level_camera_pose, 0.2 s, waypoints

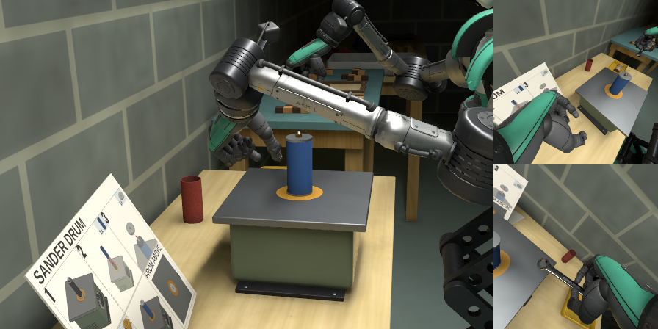R 124 297 1485, 1 100 1, -99 0 14, 1, tips 18 34 106, 18 58 108, 6 43 68, -10 41 61, -21 38 54. L 16 289 974, 53 78 35, 73 -20 -65, 18, tips 15 -22 124, 16 -66 124, 6 -44 74, -10 -40 66, -21 -39 59. Base. Camera 633, -1 30 95, 100 4 0
R531574621501600501401500514001t500500500i500500500m500500500r500500500l500500500 L504572493553578535573480435018t500500500i500500500m500500500r500500500l500500500 B500500500

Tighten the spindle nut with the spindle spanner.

R529573607501600501402500517000t500503498i501498499 L503573494560570538575467442019t499500500i499495501r499500500l500500501
